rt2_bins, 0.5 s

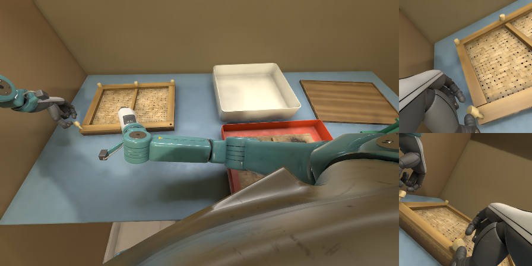R 551 71 60, 49 20 -85, 87 -17 46, 14, tips 17 27 107, 17 68 108, 6 44 74. L 648 250 61, -30 -12 -95, -95 14 28, 15, tips 17 -25 106, 17 -67 107, 6 -44 74. Base. Head -26 57. Camera 137 -30 514, 49 -23 -84, -44 -90 0

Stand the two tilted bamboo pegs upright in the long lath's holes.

0 134 131 118 128 128 128 243 129 132 128 129 121 128 128 128 128 125 126 117 128 128 128 241 128 124 128 128 134 128 128 128 128 128 128 128 128 128
